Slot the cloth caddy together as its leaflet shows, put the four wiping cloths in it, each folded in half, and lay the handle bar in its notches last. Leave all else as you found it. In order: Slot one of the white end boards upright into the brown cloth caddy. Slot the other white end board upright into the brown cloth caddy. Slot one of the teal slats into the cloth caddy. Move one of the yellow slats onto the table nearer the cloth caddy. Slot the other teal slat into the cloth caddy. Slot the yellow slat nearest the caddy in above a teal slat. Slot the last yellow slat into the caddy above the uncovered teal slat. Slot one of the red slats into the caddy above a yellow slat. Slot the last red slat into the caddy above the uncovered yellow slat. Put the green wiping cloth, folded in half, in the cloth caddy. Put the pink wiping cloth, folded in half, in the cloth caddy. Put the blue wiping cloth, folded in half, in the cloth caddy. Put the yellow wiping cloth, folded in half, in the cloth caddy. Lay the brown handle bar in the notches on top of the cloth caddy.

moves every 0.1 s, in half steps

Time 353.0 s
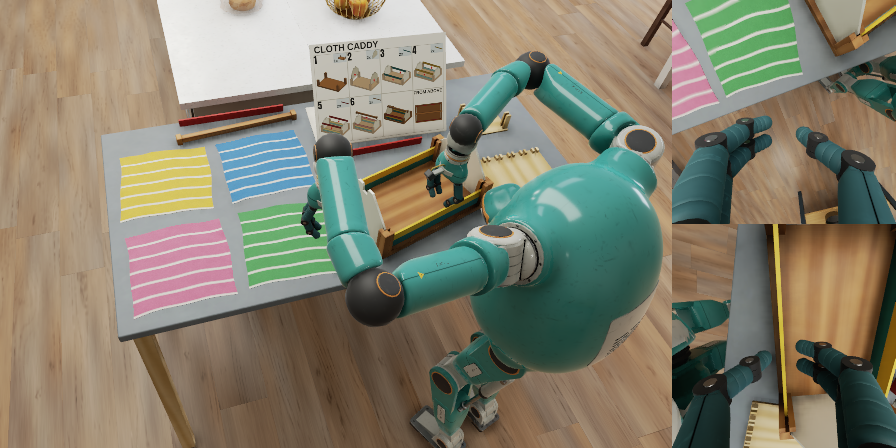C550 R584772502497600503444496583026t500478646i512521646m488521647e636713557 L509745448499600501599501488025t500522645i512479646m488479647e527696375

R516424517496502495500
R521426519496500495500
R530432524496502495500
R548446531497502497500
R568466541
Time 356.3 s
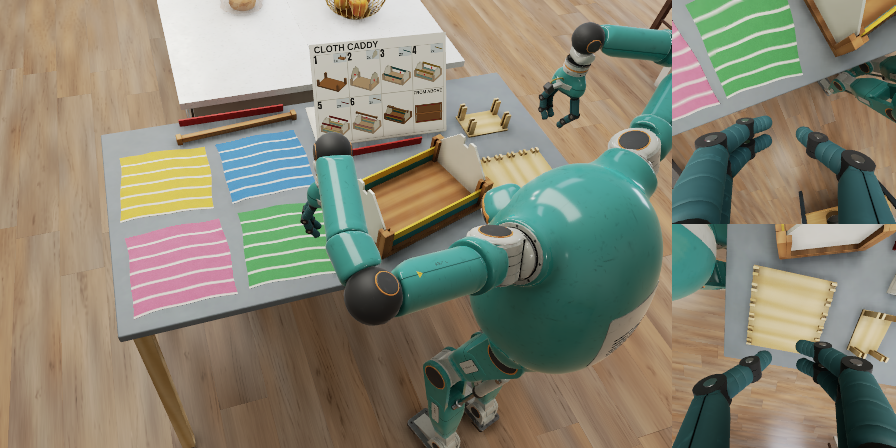C550 R657743547501600499448501585026t500478646i512521646m488521647e731699551 L509745449499600501599501487025t500522645i512479646m488479647e525696375

B494510481
B493513476
B492515471
B490517466
B489520461
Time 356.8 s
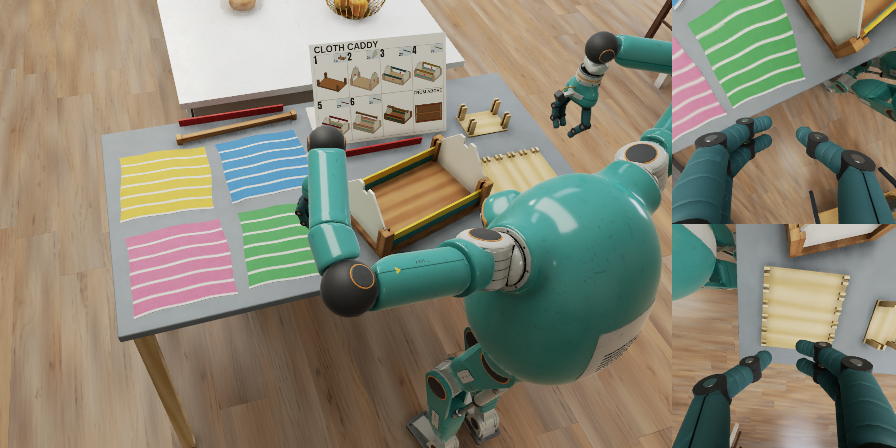C550 R663743537501600499457501590026t500478646i512521646m488521647e737699534 L506745454499600501597501478025t500522645i512479646m488479647e515696379

B488523456
B487525451
B485527448
B484529444
B484531441
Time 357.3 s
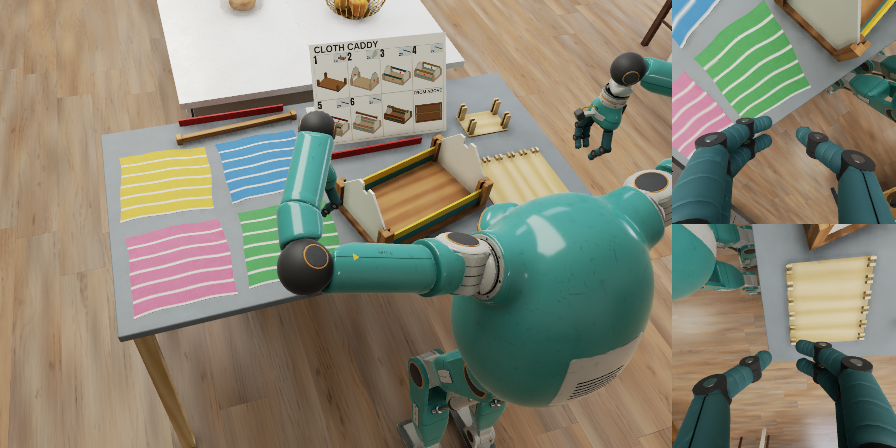C550 R671743519500600499472501596026t500478646i512521646m488521647e744699499 L502745463500600501592501462025t500522645i512479646m488479647e496696390

B483533437
B482535434
B482536431
B482537429
B481538427
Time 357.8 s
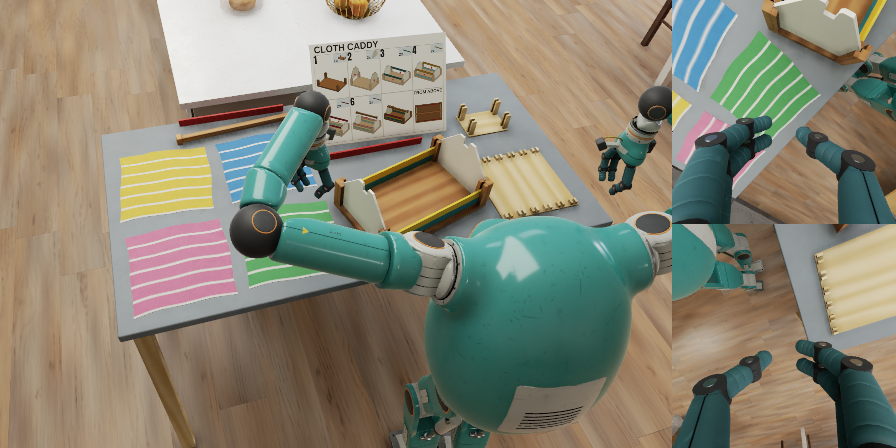C550 R677743487500600499500501600026t500478646i512521646m488521647e742699452 L499745480500600501578501437025t500522645i512479646m488479647e475696409

B480540425
B480540425
B480540424
B480540423
B479541422
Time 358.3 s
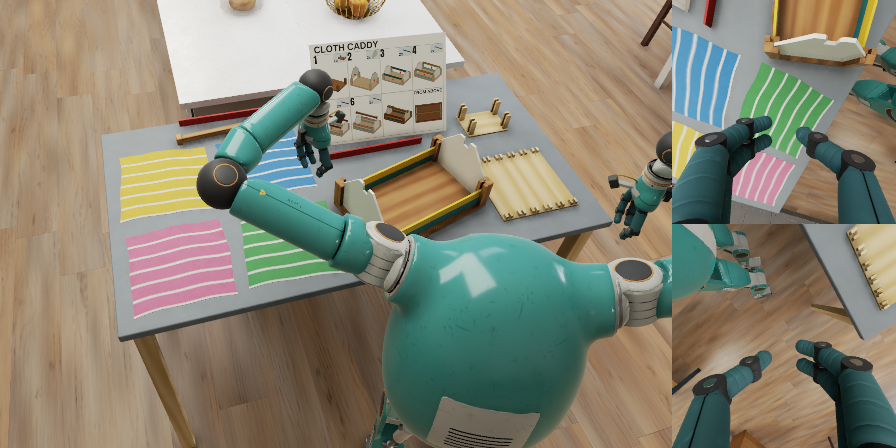C550 R674743456500600499526501597026t500478646i512521646m488521647e726699401 L501745496500600501559501419025t500522645i512479646m488479647e458696437

B479541422
B480541423
B480540424
B481539426
B481538428
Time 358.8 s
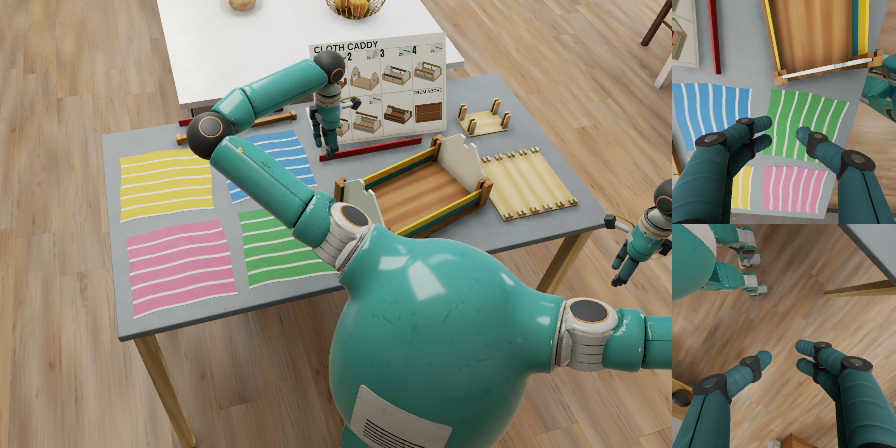C550 R662743424499600499553501585026t500478646i512521646m488521647e695699356 L508745513501600501533501406025t500522645i512479646m488479647e449696469

B481537430
B482535432
B483534435
B483533438
B484531441
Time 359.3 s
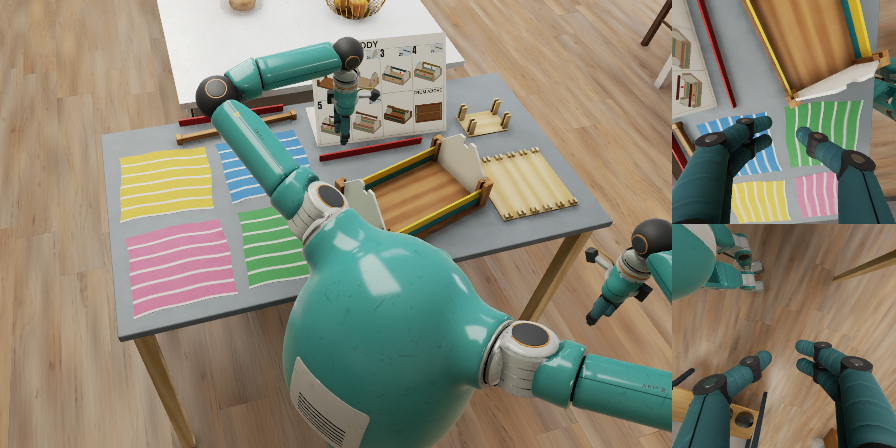C550 R642743398499600499575501566026t500478646i512521646m488521647e658699326 L519745527501600501505501400025t500522645i512479646m488479647e450696498

B485529445
B486526449
B487524453
B488522457
B489520462
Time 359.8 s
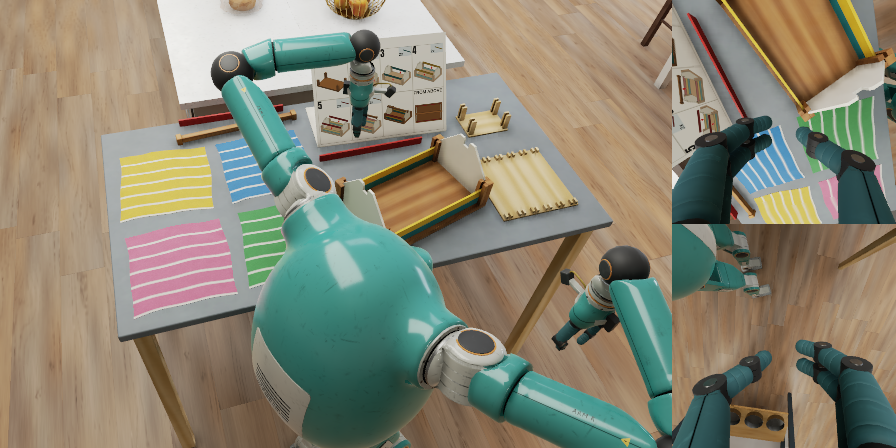C550 R625743385499600499585501552026t500478646i512521646m488521647e627699310 L527745533501600501487501401025t500522645i512479646m488479647e455696519

B491517467
B492514472
B493511477
B495509482
B497506488
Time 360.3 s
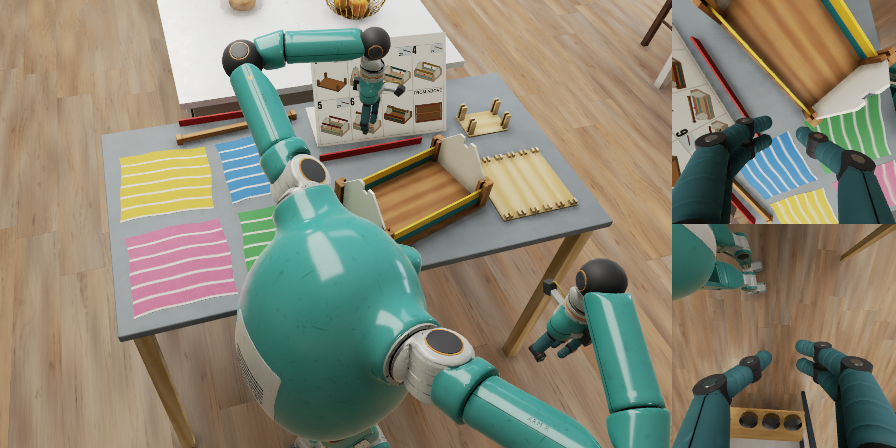C550 R614743378499600499591501542026t500478646i512521646m488521647e609699304 L534745537501600501475501403025t500522645i512479646m488479647e459696529

B498504493
hold
hold
hold
hold
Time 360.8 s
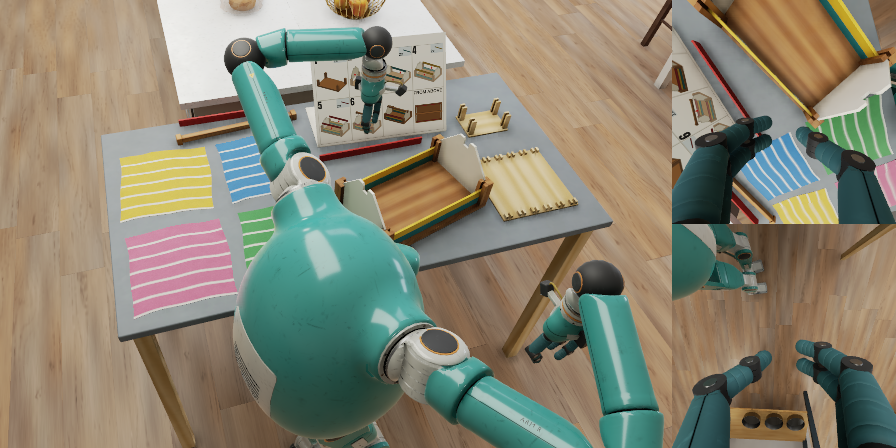C550 R612743377499600499591501540026t500478646i512521646m488521647e607699304 L534745537501600501474501403025t500522645i512479646m488479647e460696531

hold
L499496503502498499500t500498500i500502500m500502500
L500494504501496497500t500497499m500503499
L503508518502490499500t500499500m500502500
L509526535503482501500t500496499i500502499m500503499
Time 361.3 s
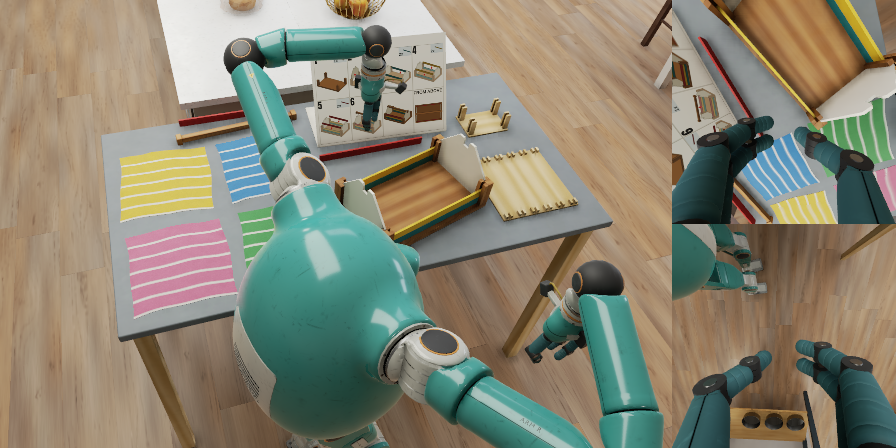C550 R612743377499600499591501540026t500478646i512521646m488521647e607699304 L535746540502600502480502402021t500520645i512481646m488481646e460696531

L514540548503476501500t500500501i500501500m500500501
L516546556503472501500m500499500
L517548560504470500500i500499501
L515548561504468500500t500501500
L517546560504468500500
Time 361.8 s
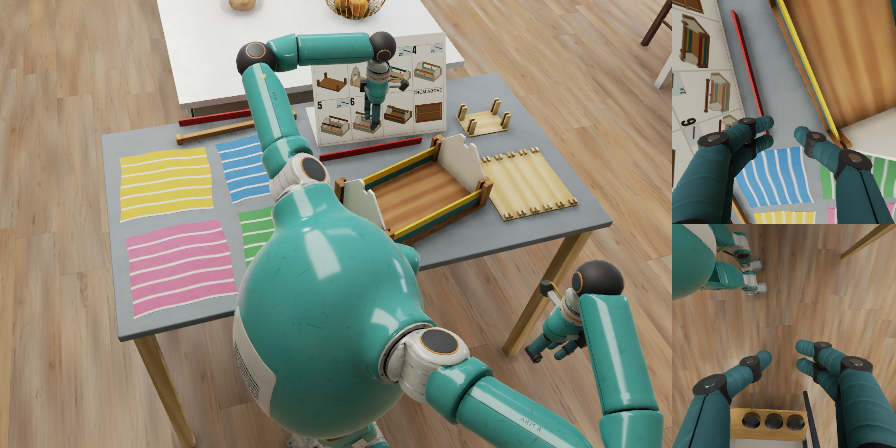C550 R612743377499600499591501540026t500478646i512521646m488521647e607699304 L539758556500600505508505400022t500520646i512481647m488481646e466701535

L517548560504470500500
L515548555504474500500
L512546549504478500500
L510544537503484501500
L507542525
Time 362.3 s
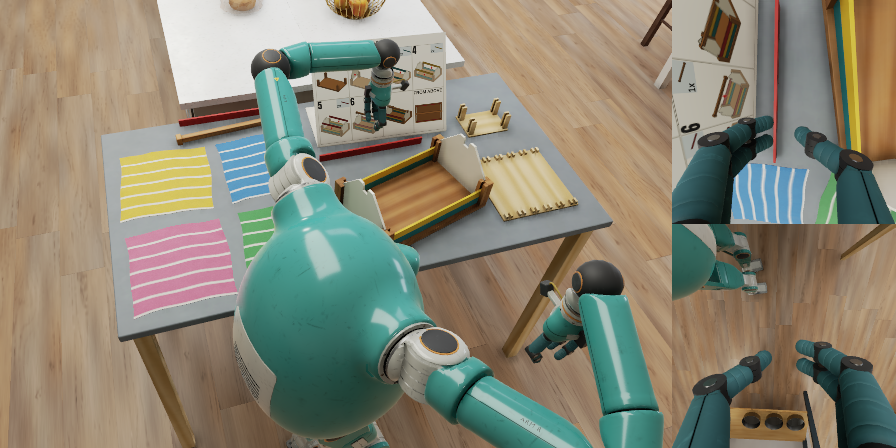C550 R612743377499600499591501540026t500478646i512521646m488521647e607699304 L542771569498600507528508404022t500520646i512481647m488481646e473708539

L503540518502498499500
L502540514
L502542514
L504542514
L504542514
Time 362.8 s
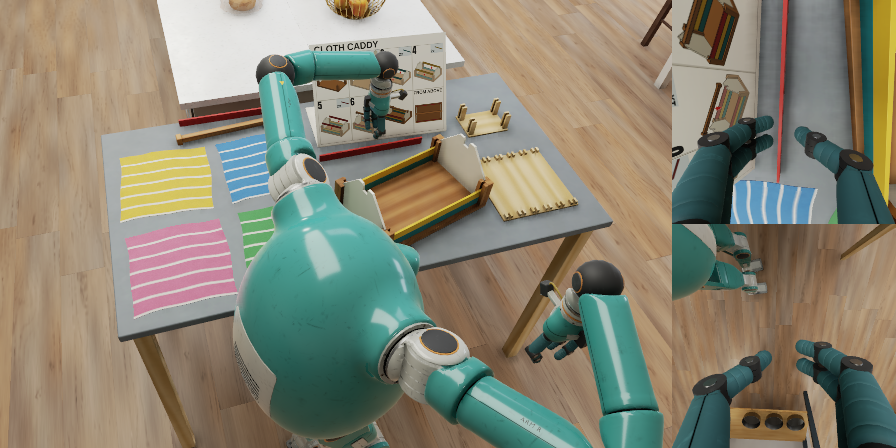C550 R612743377499600499591501540026t500478646i512521646m488521647e607699304 L543781573498600508529508404022t500520646i512481647m488481646e476713541

L504540514
L501534513
L500528511
L501518506
L501508502
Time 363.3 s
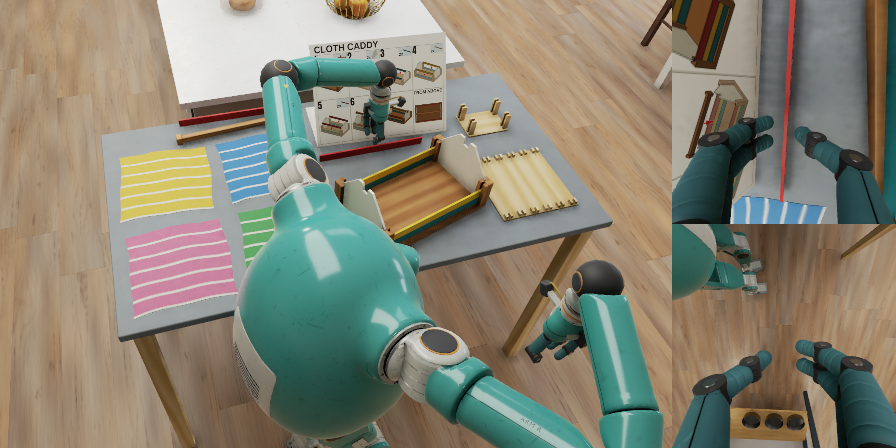C550 R612743377499600499591501540026t500478646i512521646m488521647e607699304 L544790576498600508528508404022t500520646i512481647m488481646e478717542

hold
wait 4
L497502499
L497502497
hold
hold
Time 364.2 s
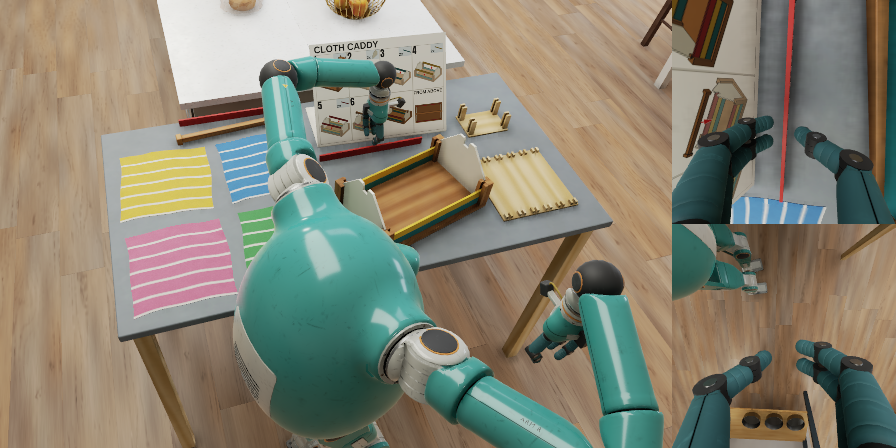C550 R612743377499600499591501540026t500478646i512521646m488521647e607699304 L543790576498600508528508404022t500520646i512481647m488481646e477717542

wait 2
L500502500
L500506500
L500510500501500502500
L500510500
L502510499
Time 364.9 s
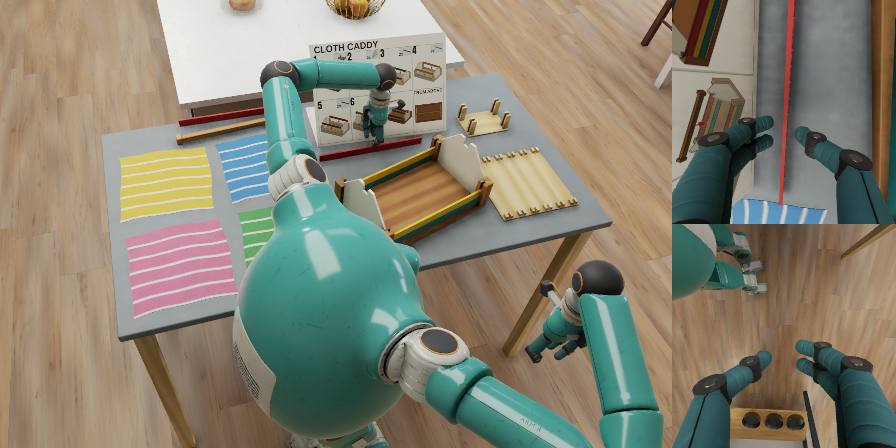C550 R612743377499600499591501540026t500478646i512521646m488521647e607699304 L543792576497600508528509404022t500520646i512481647m488481646e478718542

L502510499498500501500
L500512500
L500512500
L502512499501500502500
L502510499
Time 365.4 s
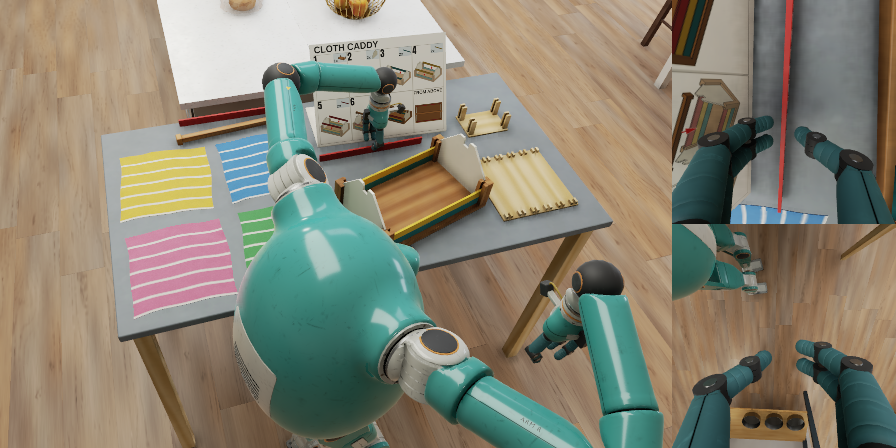C550 R612743377499600499591501540026t500478646i512521646m488521647e607699304 L544796575496600507528508404022t500520646i512481647m488481646e479719542

L500510500
L500512500
L500512500
L500512500e504498500
L500512500
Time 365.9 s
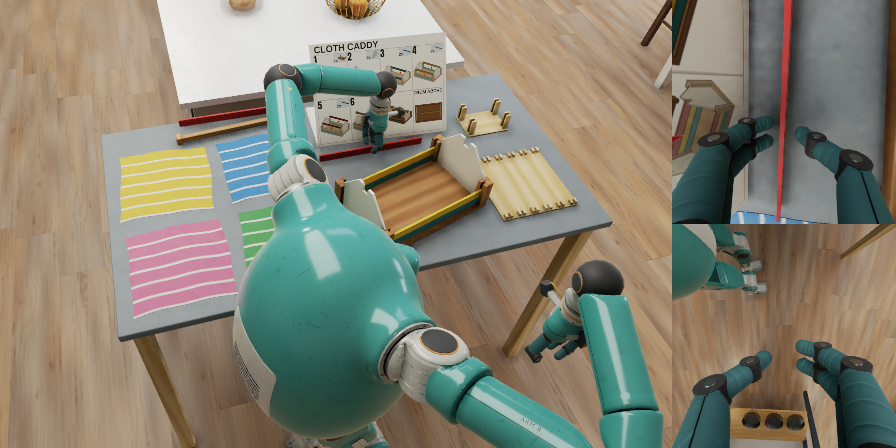C550 R612743377499600499591501540026t500478646i512521646m488521647e607699304 L544799575496600508528508404022t500520646i512481647m488481646e480720542

L500510500
L500512500
L500512500
L500510500
L500508500
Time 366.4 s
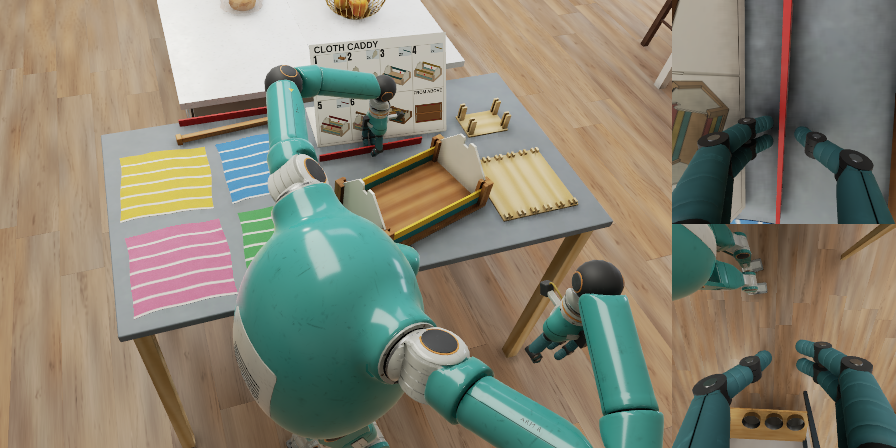C550 R612743377499600499591501540026t500478646i512521646m488521647e607699304 L544802576496600508528508404022t500520646i512481647m488481646e480721542

hold
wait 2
Lt500495500i500506500m500505500
hold
Lt500495500i500506500
Lt500495500i500506500m500505500
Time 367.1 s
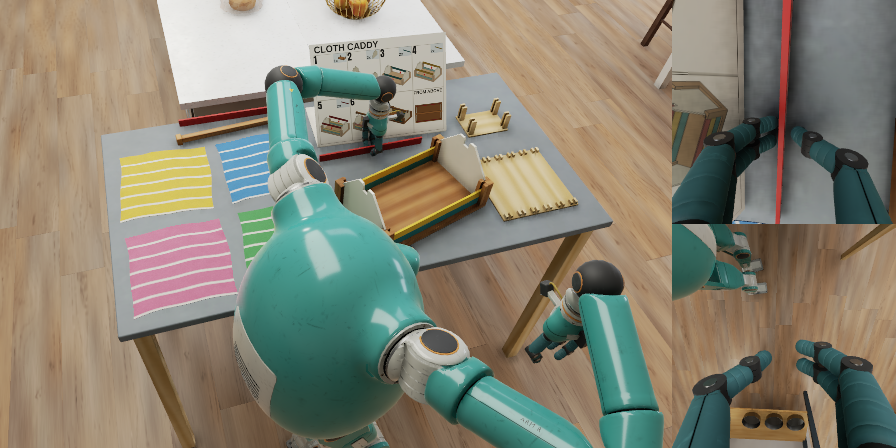C550 R612743377499600499591501540026t500478646i512521646m488521647e607699304 L544802576496600508528508404013t500516646i512486647m488485646e480721542

Lt500495500i500506500m500505500
Lt500495500i500506500m500505500
Lt500495500i500506500m500505500
Lt500499500i500501499m500505500
Lt500498499i500503499m500501500
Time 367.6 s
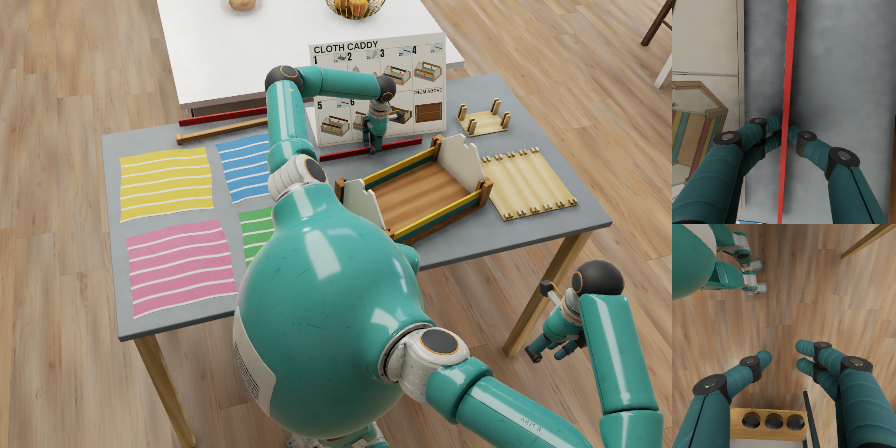C550 R612743377499600499591501540026t500478646i512521646m488521647e607699304 L543802576496600508528508404003t500511646i512491648m488491647e480721542

Lt500489495i500510496m500507497
Lt500480490i500516493m500513494
Lt500476486i500520490m500517491
Lt500477487
Lm500518491
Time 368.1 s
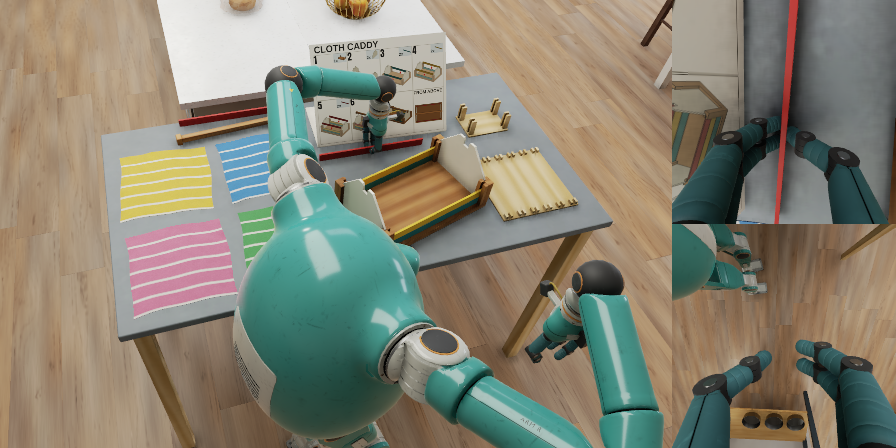C550 R612743377499600499591501540026t500478646i512521646m488521647e607699304 L544802576496600508528508404000t500509645i512492647m488491646e480721542

Lt500478488
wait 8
L499496498
L499486498
L502476499
L501466497
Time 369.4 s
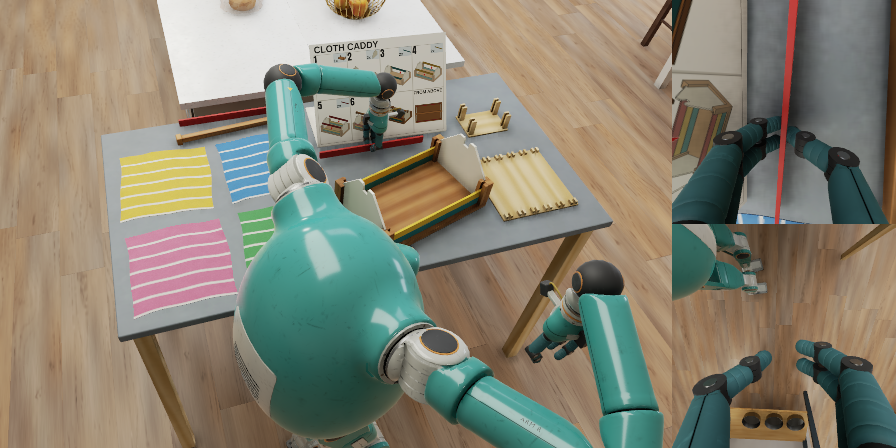C550 R612743377499600499591501540026t500478646i512521646m488521647e607699304 L544798575496600508528508404000t500509645i512492647m488492646e480720542

L501460497
L500458496
L503454492
L505448487
L507444482
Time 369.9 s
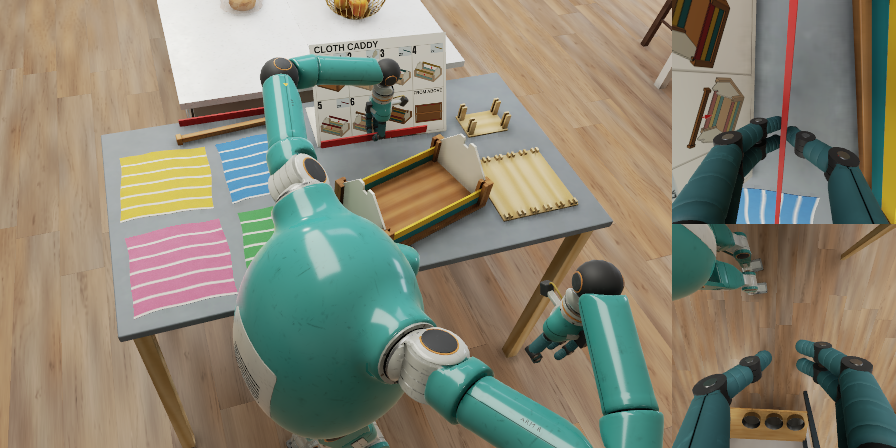C550 R612743377499600499591501540026t500478646i512521646m488521647e607699304 L544787573496600508528509404000t500509645i512492647m488492646e478715542

L509444476
L510444474498498501500
L512454467498492501500
L514468457500488500500
L517480449500484500500
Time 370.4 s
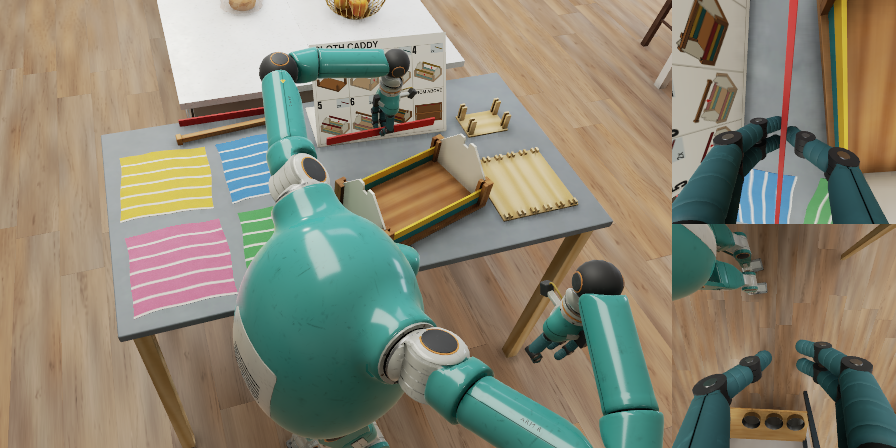C550 R612743377499600499591501540026t500478646i512521646m488521647e607699304 L548773563496600508535509407000t500509645i512492647m488492646e478711541

L517490445500482500500
L518494442500480500500
L518494442500480500500
L518498446498482501500
L516504452498484501500e516498502
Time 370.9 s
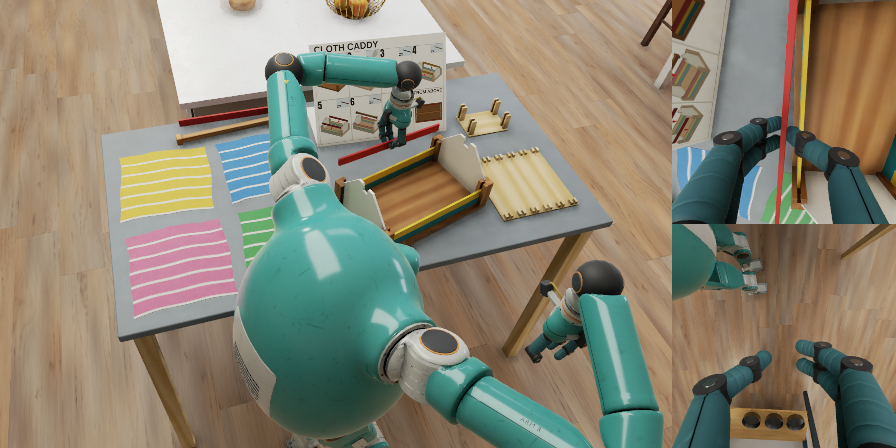C550 R612743377499600499591501540026t500478646i512521646m488521647e607699304 L553772548494600507551509414000t500509645i512492647m488492646e481712542

L513508464500490500500
L510512478500496500500
L507516486
L505514491
L504508494
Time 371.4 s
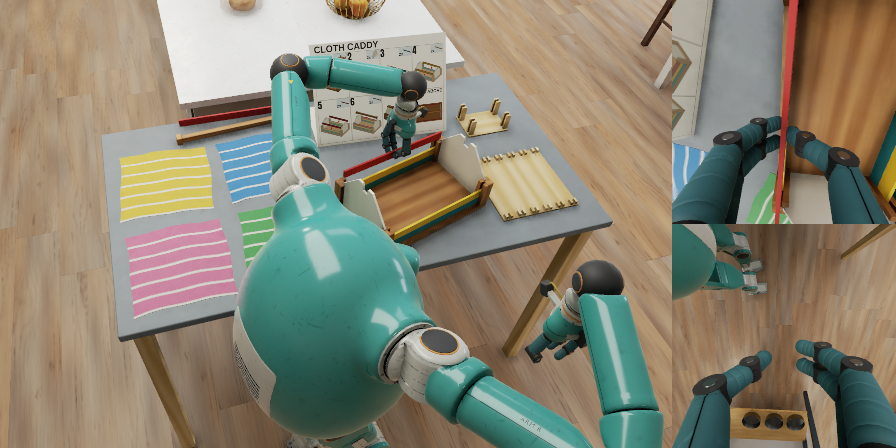C550 R612743377499600499591501540026t500478646i512521646m488521647e607699304 L555775543494600507553509416000t500509645i512492647m488492646e484713542

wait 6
L501500502
hold
hold
Lt500479489i500520490m500519490
hold
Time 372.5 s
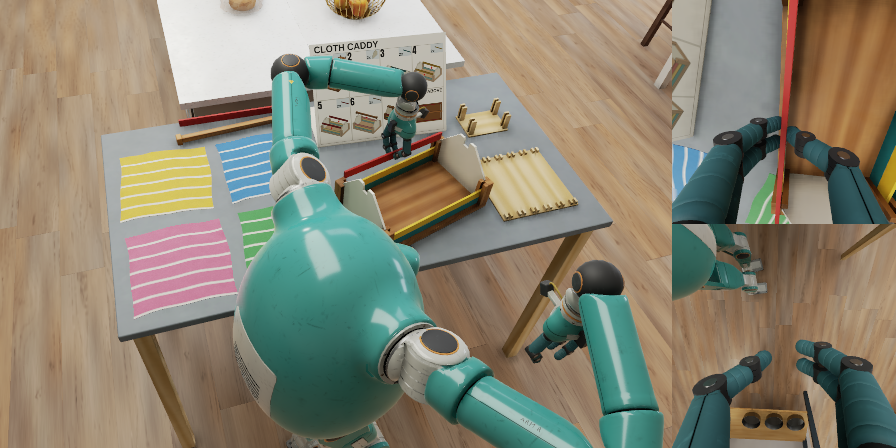C550 R612743377499600499591501540026t500478646i512521646m488521647e607699304 L555775543494600506553509416000t500509645i512492647m488492646e484713542

hold
hold
hold
L500500500500498500500
L500502500
L500504500502498499500
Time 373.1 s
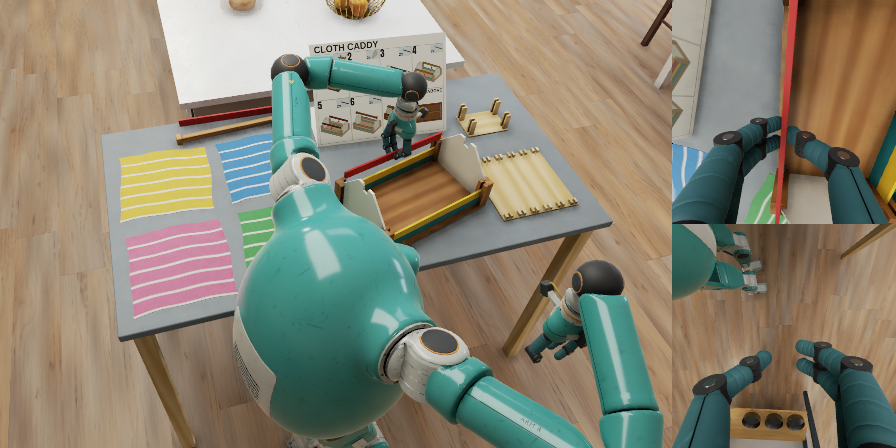C550 R612743377499600499591501540026t500478646i512521646m488521647e607699304 L555776543494600507554509416000t500509645i512492647m488492646e484713542

L498506501
L498506501
L499504503500498500500
L499504503
hold
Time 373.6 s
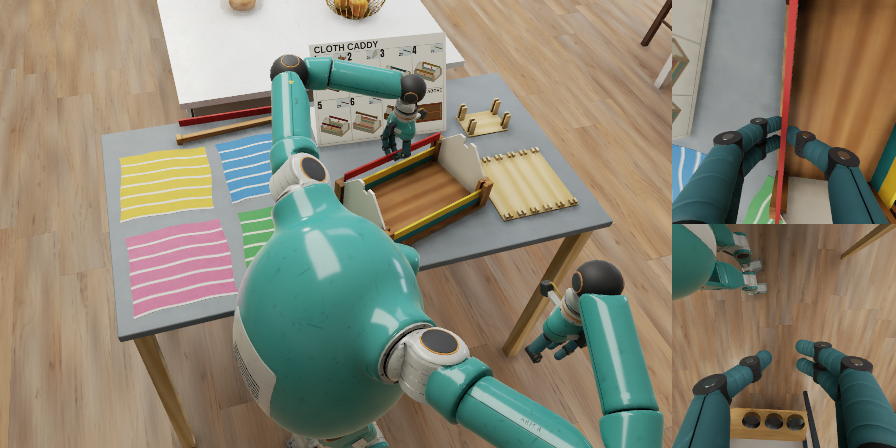C550 R612743377499600499591501540026t500478646i512521646m488521647e607699304 L555777543494600507555509417000t500509645i512492647m488492646e484713542

hold
L500500500502500499500
hold
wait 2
L498502501
hold
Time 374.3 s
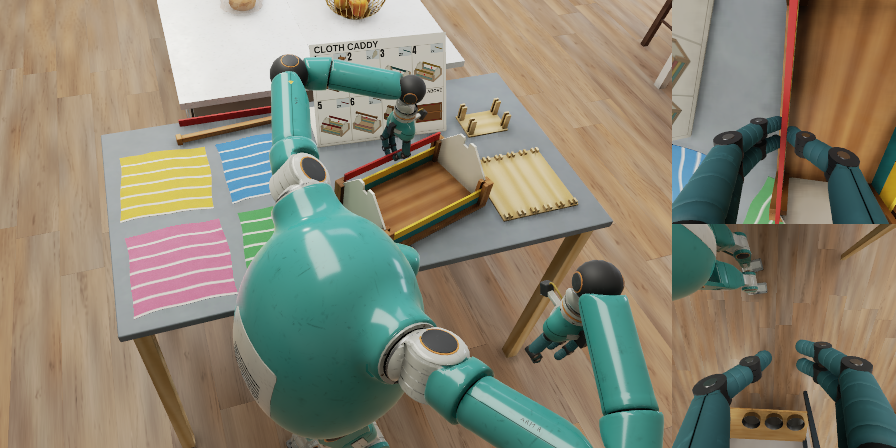C550 R612743377499600499591501540026t500478646i512521646m488521647e607699304 L555777543494600508555510417000t500509645i512492647m488492646e484713542

L500502500
L500502500
hold
hold
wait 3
L500502500
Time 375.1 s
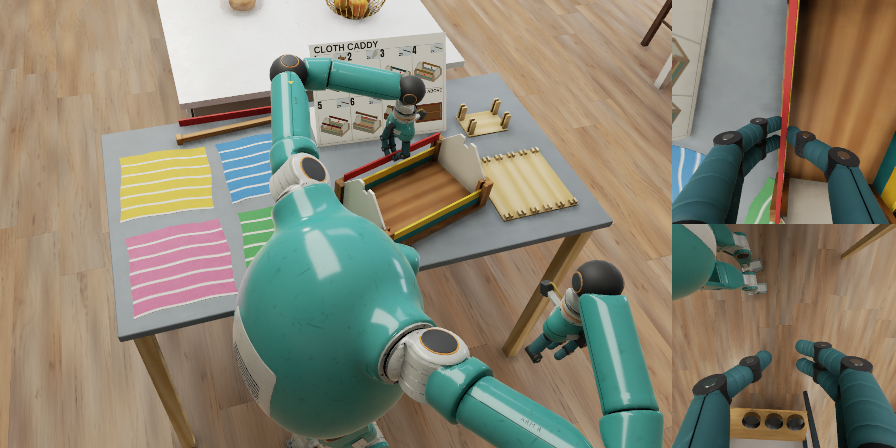C550 R612743377499600499591501540026t500478646i512521646m488521647e607699304 L555778544494600508555510417000t500509645i512492647m488492646e484713542

L500504500
L500504500
L500504500
L500504500
L500506500
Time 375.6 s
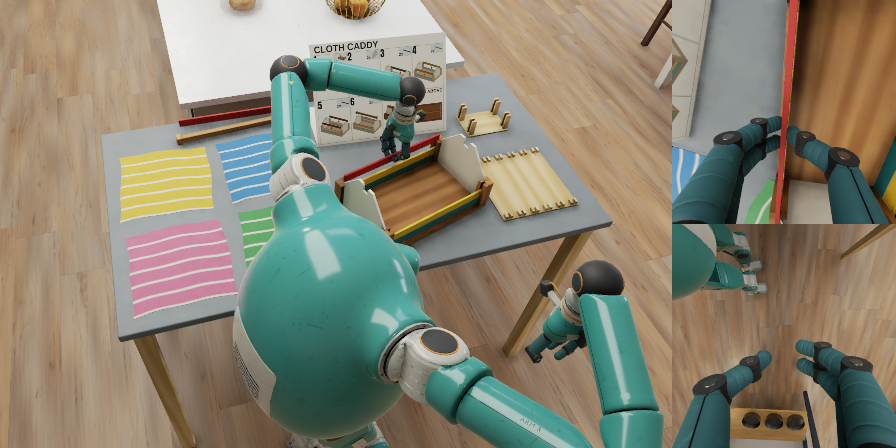C550 R612743377499600499591501540026t500478646i512521646m488521647e607699304 L555779544495600508555510417000t500509645i512492647m488492646e484714542

L500508500
L499508498
L499508498
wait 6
L500502500
L500504500
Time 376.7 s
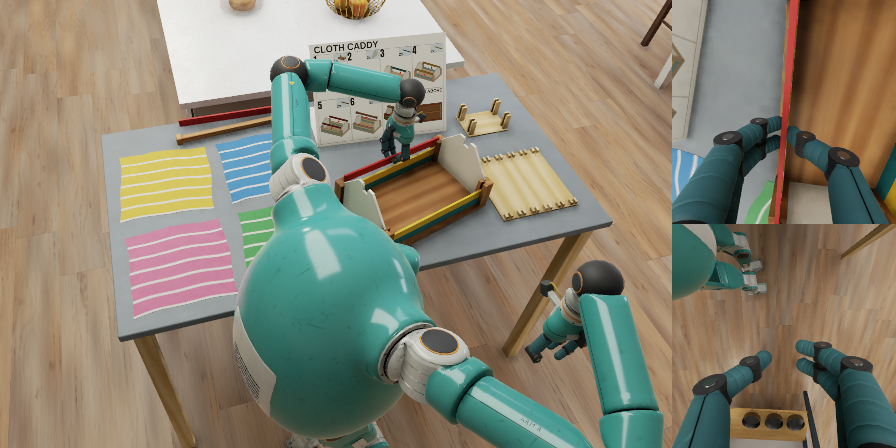C550 R612743377499600499591501540026t500478646i512521646m488521647e607699304 L555780544494600508555510417000t500509645i512492647m488492646e484714542

L500506500501500497500
L500506500
L500506500501498497500
L500508500501498497500
L500508500501500497500
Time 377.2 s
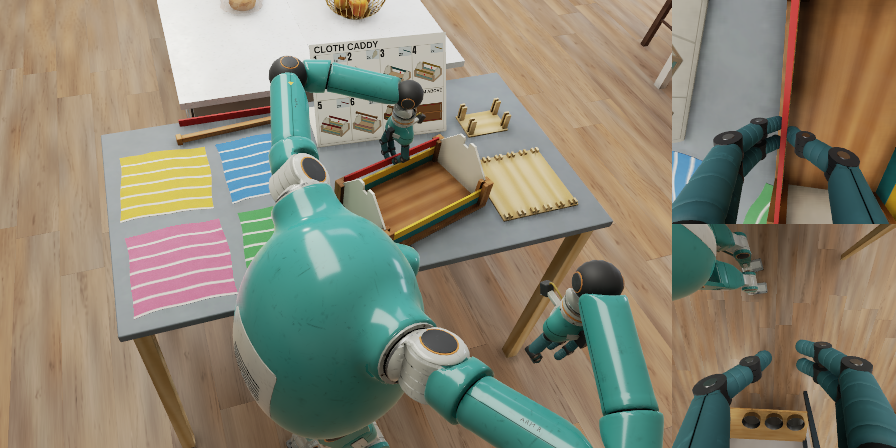C550 R612743377499600499591501540026t500478646i512521646m488521647e607699304 L555781544496600508556509418000t500509645i512492647m488492646e483714542

hold
L500504500502500499500
L500504500
L500504500501500497500
hold
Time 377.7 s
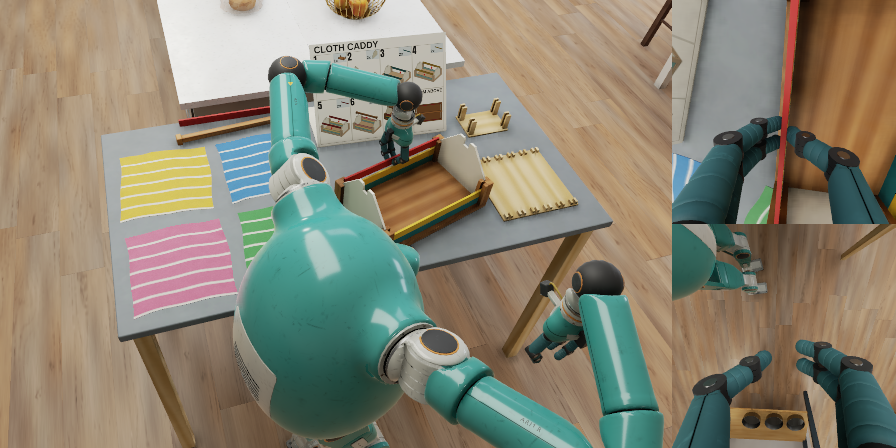C550 R612743377499600499591501540026t500478646i512521646m488521647e607699304 L555782544497600509556510418000t500509645i512492647m488492646e482714542

hold
hold
L500506500
L500508500
L500510500
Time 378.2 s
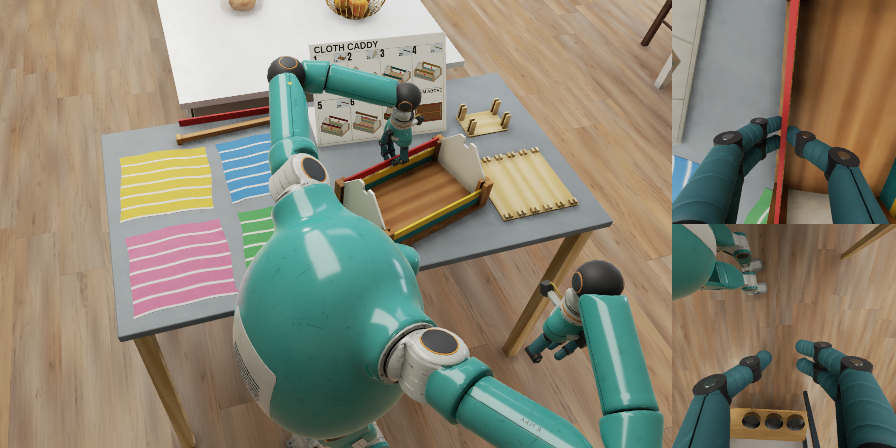C550 R612743377499600499591501540026t500478646i512521646m488521647e607699304 L555783544498600509556509418000t500509645i512492647m488492646e482715542

L500512500
L500512500
L500512500
L500512500
L500512500
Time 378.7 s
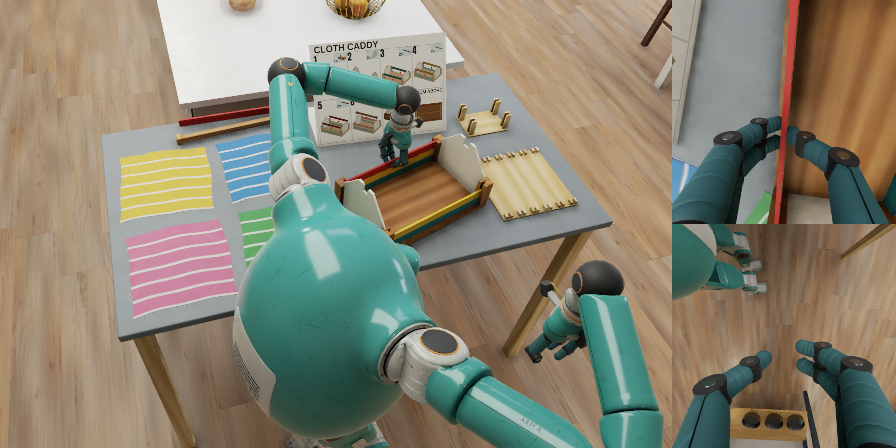C550 R612743377499600499591501540026t500478646i512521646m488521647e607699304 L555785544498600510556509418000t500509645i512492647m488492646e482715542

L500510500
L500510500
hold
hold
hold
L500512500
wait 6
L500510500
hold
hold
L500512500
hold
hold
R497490499501500497500 L500502500t500490496i500510496m500510496
Lt500501500i500501500m500501500
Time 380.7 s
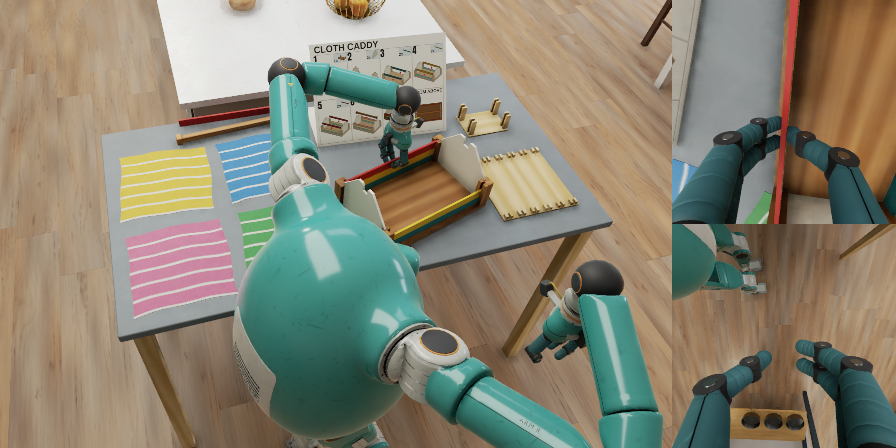C550 R612741377500600500591500540026t500478646i512521646m488521647e606698303 L555785544498600510556509418001t500509645i512492647m488491646e482716542

Lt500501500i500499500m500499500
Lt500502500i500497500m500497500
R501500502 Lt500503499i500496499m500496499
Lt500508500i500490500m500492500
Li500492499
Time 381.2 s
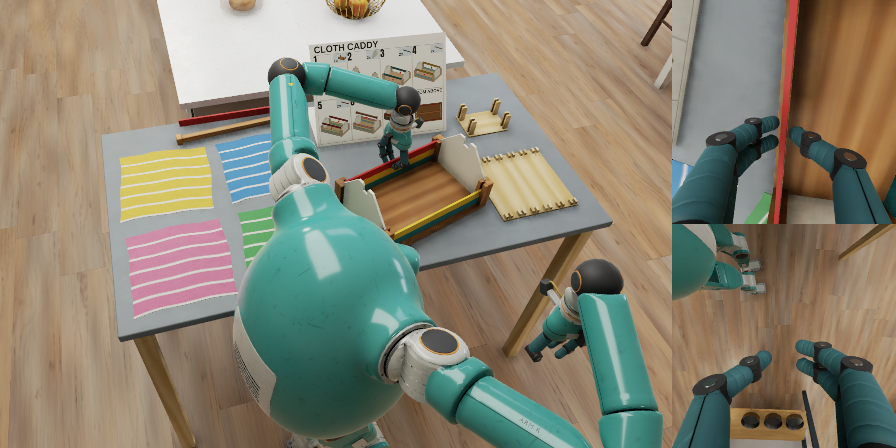C550 R612741377500600500591500540026t500478646i512521646m488521647e606698303 L555785544498600510556509418014t500516645i512485647m488485646e482716542

hold
hold
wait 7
L498500501
L498496501
L500484500
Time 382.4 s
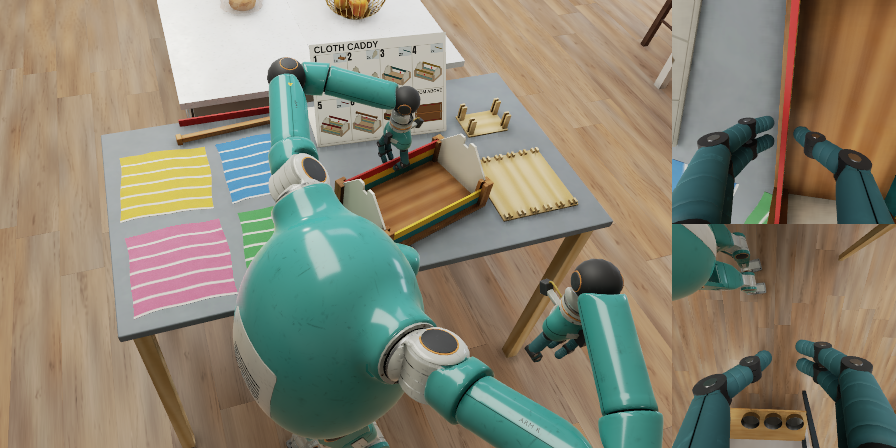C550 R612741377500600500591500540026t500478646i512521646m488521647e606698303 L555785544498600510556509418020t500519646i512481646m488482646e482715542

L502472499
L500464500
L494458501
L480458504498502501500
L464460511496504500500
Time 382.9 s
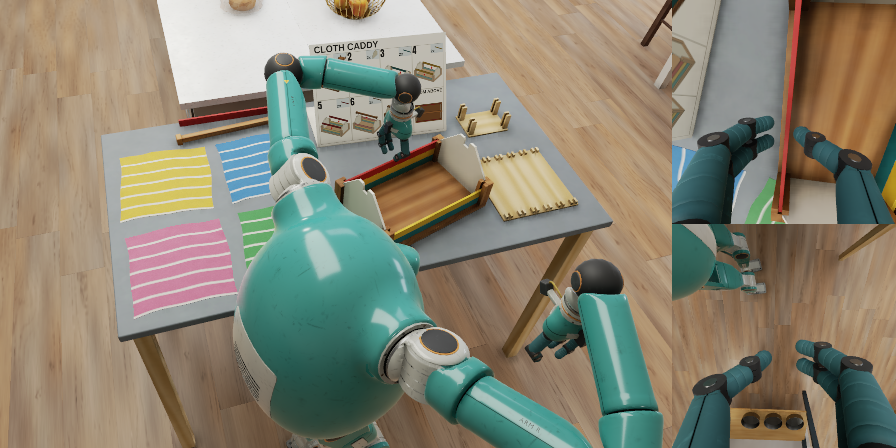C550 R612741377500600500591500540026t500478646i512521646m488521647e606698303 L554776544498600510556509417020t500519646i512481646m488482646e480711541

L443462518494506501500
L427464523491508500500
L421468523491510500500
L419472524492510501500
L416482528494508502500
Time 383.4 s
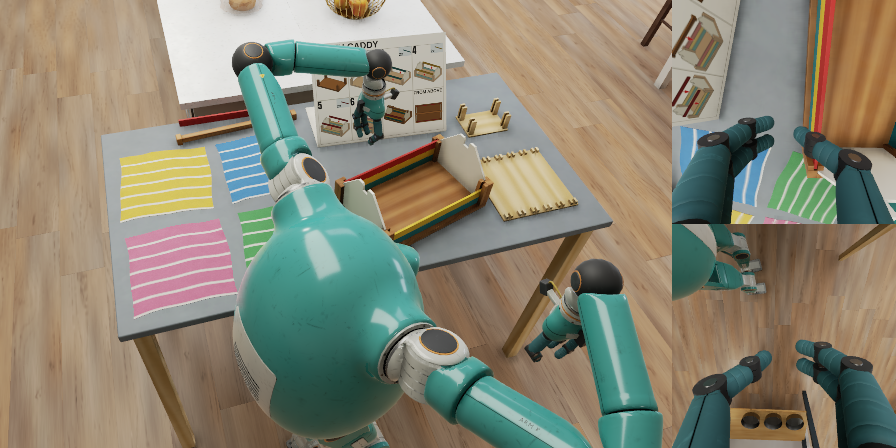C550 R612741377500600500591500540026t500478646i512521646m488521647e606698303 L534765549499600502549503413020t500519646i512481646m488482646e462699533

L413494531498508501500
L409502533501508502500
L405508532503508501500
L406510534503510501500e457468451
L408508533503510503500e464476457
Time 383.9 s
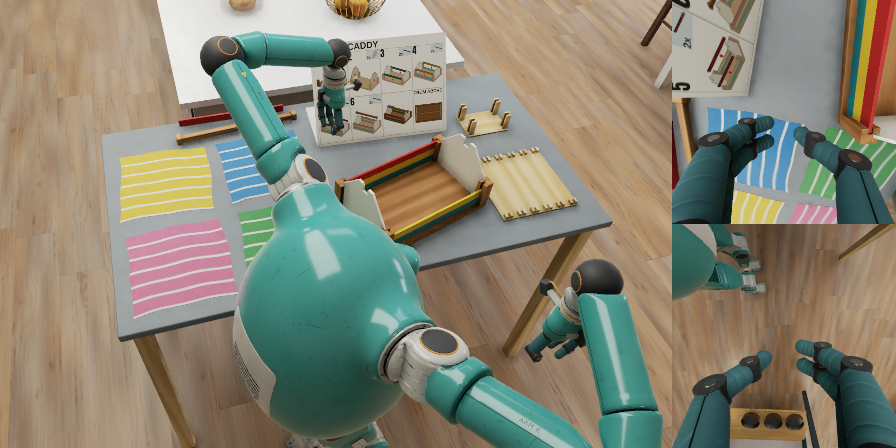C550 R612741377500600500591500540026t500478646i512521646m488521647e606698303 L508766558498600502542503409020t500519646i512481646m488482646e448688519

R500500500 L406508534503508503500e469478459
L406508534503508501500
L406508534503508501500
L406508534503508503500
L406510534503510503500
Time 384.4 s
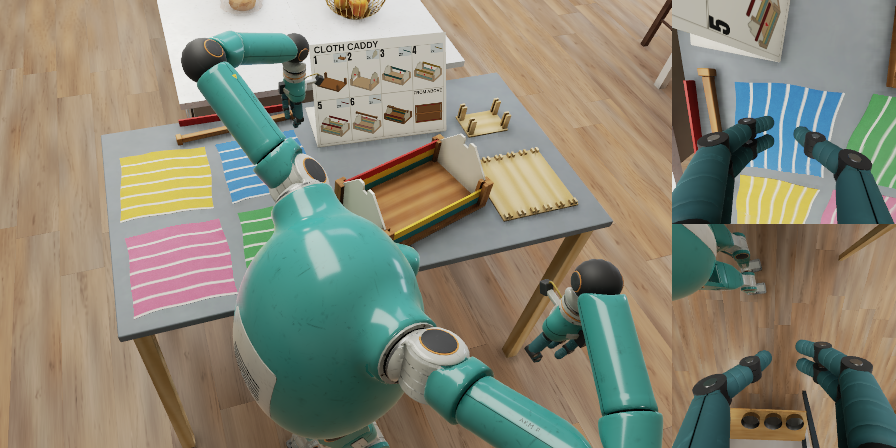C550 R612741377500600500591500540026t500478646i512521646m488521647e606698303 L482768567497600505535506406020t500519646i512481646m488482646e441683509

L408510533503510503500
L412508534503508503500
L417510536503506501500
L431512541503504501500
L444514548503502503500
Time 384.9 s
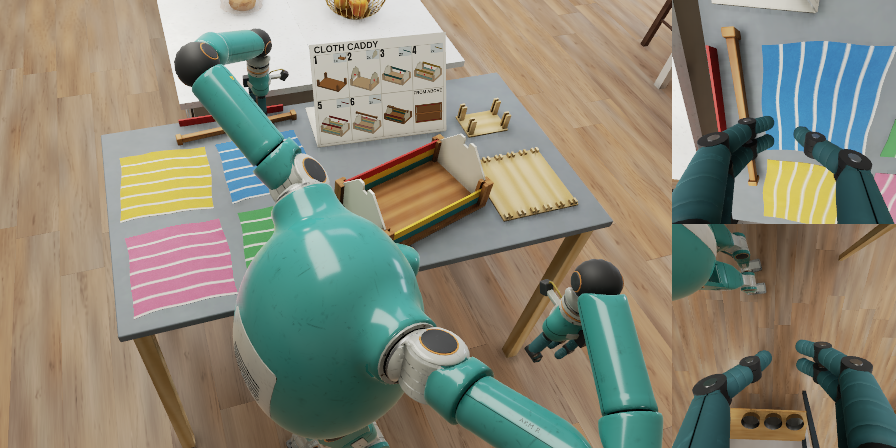C550 R612741377500600500591500540026t500478646i512521646m488521647e606698303 L459771577497600508528508404020t500519646i512481646m488482646e439684507

L455516552503502503500
L462516553504502500500
L464518553504500500500
L462518553
L462516553503500503500
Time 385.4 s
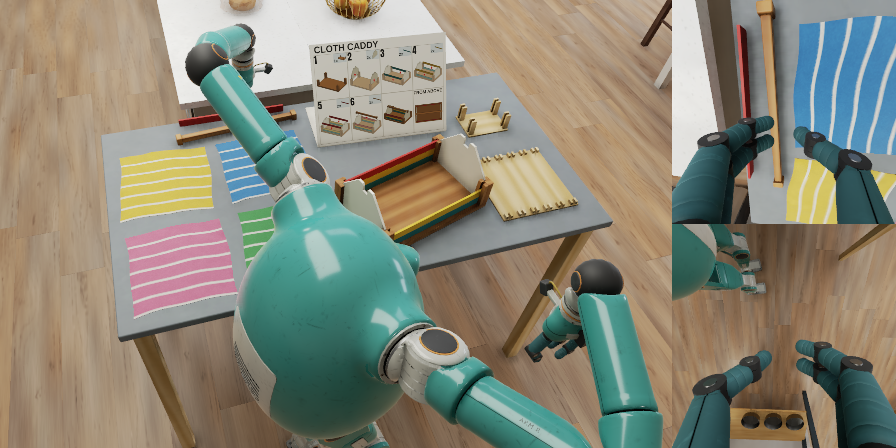C550 R612741377500600500591500540026t500478646i512521646m488521647e606698303 L447776591496599510527511404020t500519646i512481646m488482646e442690516

L462516553505500502500
L464518553
L464518553503500501500
L467518549503500503500
L469520544
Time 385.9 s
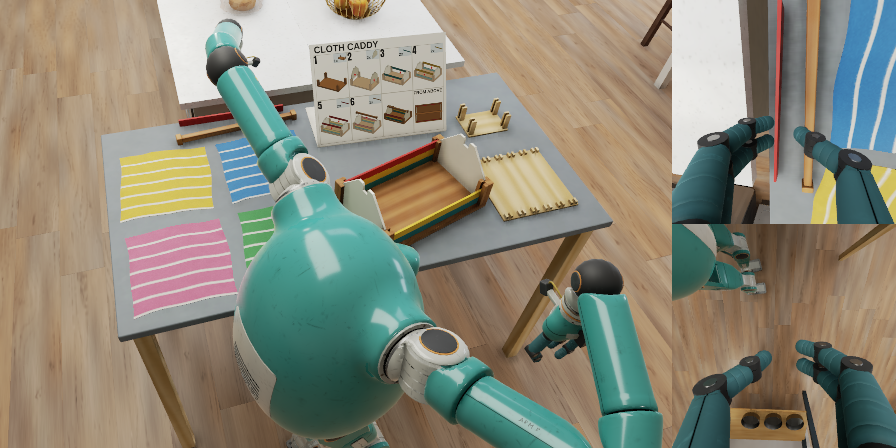C550 R612741377500600500591500540026t500478646i512521646m488521647e606698303 L437780605495599513527514405020t500519646i512481646m488482646e451700527

L478522529503500501500
L487524516
L494524507503500501500
L499522503
L500514500
